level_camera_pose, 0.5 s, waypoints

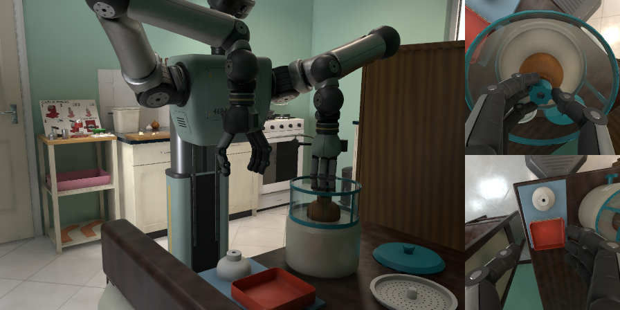R 23 200 920, 0 100 0, 85 0 52, 64, tips 0 -42 145, 23 40 146, 0 40 146, -23 40 146. L 251 279 1040, 1 100 0, 37 0 93, 27, tips 0 20 144, 23 -13 144, 0 -24 147, -23 -13 144. Base. Camera 1252, 0 18 98, 100 0 0
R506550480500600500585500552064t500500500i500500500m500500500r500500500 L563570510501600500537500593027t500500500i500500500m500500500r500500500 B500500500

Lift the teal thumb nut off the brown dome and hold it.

R506550480500600500585500552065 L562568510501600499520500598012t500489496i500501500m500514496r500501500
